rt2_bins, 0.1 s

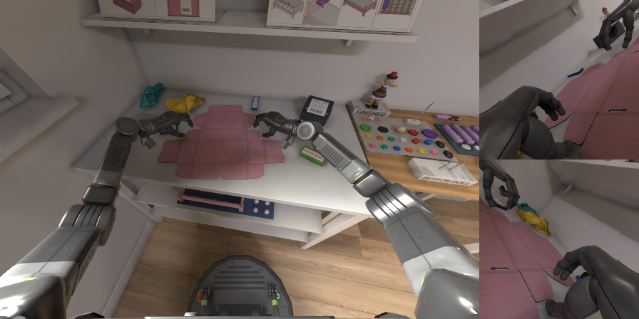R 668 -93 29, 38 38 -84, 60 59 54, 39, tips 14 20 124, 24 74 125, 6 74 125, -10 40 66, -21 39 60. L 669 236 29, 38 -39 -84, -59 60 -54, 39, tips 15 -20 125, 24 -75 125, 6 -74 125, -10 -40 67, -22 -39 59. Base. Head 0 46. Camera 131 0 514, 61 0 -79, 0 -100 0

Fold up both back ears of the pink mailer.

0 128 131 128 128 128 128 145 129 127 128 128 128 128 128 128 128 128 128 128 128 128 128 128 124 128 128 128 128 145 128 128 128 128 128 128 128 128 128 128 128 128 128 128 128 128 128 128 128 128
